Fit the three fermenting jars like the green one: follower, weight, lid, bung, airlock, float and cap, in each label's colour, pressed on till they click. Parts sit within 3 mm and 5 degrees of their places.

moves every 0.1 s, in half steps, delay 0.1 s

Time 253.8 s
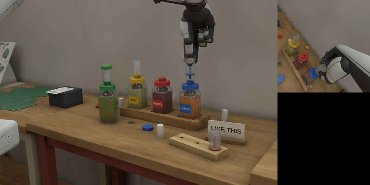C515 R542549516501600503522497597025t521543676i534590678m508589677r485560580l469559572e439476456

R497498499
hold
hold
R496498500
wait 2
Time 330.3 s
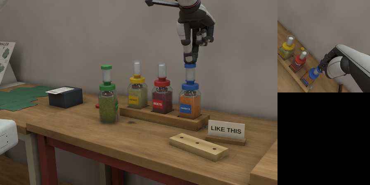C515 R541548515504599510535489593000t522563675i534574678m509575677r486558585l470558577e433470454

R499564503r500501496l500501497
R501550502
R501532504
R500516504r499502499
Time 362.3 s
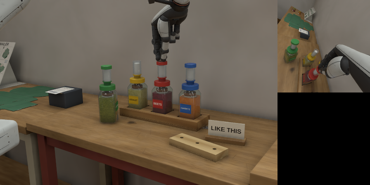C515 R519547532497600508466491594000t522558677i534574679m509575678r486557594l470556585e439478463

R497546499t500508497i499497498m500498498r500500496l501501496
R496558501t500511497i499494498m500495498r500500496
R497566503r500500496l501501496
Rr500500496l501501497
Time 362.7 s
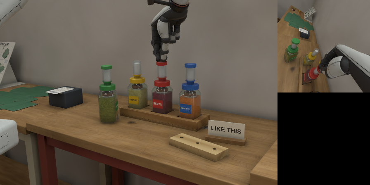C515 R519548531498600509467491594000t522561676i534575678m509574677r486557590l470556581e439478463

Rm499496498r500501496l501501497
Rt500507497i498495498r500501496l500501497
hold
R498558505t500508497i498494498r500501496l500501497
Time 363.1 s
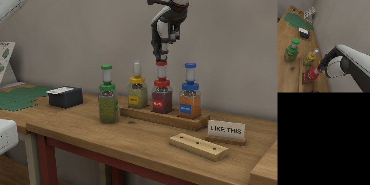C515 R519548531498600509467491594000t522562676i534574678m509574677r486558586l470558577e439478463

R499540507
R499526507t501509498r499501497l500501497
R498512505r499501497l500501497
R498500505t501510497r499502498
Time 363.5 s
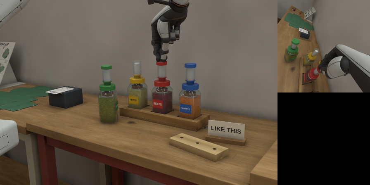C515 R519548532498600508467492594000t521560676i533573678m509573677r486559582l470559574e439479463

R498490505
R496484501t501507497i499497498m500499499l500500501
R496486500t500496499i500505500m500506500r500499502l501499502
R497490499t500485501i501517502m500515501r500497509l501498506
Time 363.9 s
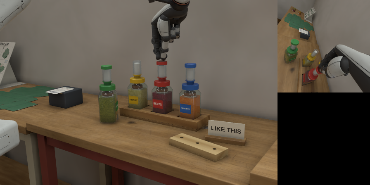C515 R519546533497600508466491594000t521561676i533574678m509574677r485560580l469560572e439479464

Rt500481501i501516500m500517501r500497512l501497507
Ri500512500m500512501
Rr500500506
Rl500500502
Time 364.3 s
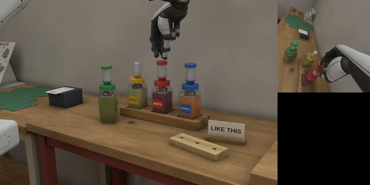C515 R519545533497600508466491594024t521544677i534589678m509590678r486557591l469556580e439479463

Rl500500502
R497502499t500506500i500494500m500495500l501499504
R497508499t500505500
R497510499t500505500i500494500m500495500
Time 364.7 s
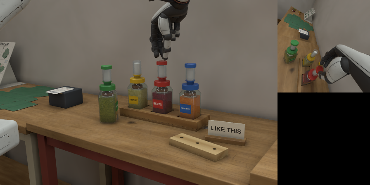C515 R519546533497600508466491594023t522545677i534588679m509589678r486557594l469556583e439478463

Rt500504500i500493500m500495500
Ri500494500m500495500
Rt500504500i500493499m500495500
Rt500504500i500493499m500495500
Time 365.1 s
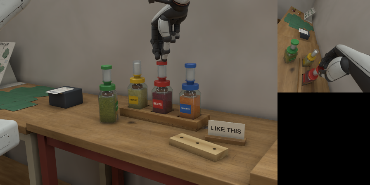C515 R519547533497600508466491594010t522550677i534580679m509582678r486557594l470555584e439479463

Rt499504500i500494500m500495500
Rt499504500i500496500m500495500
Rt500504500m500495500
R497502499t500505500m500496500
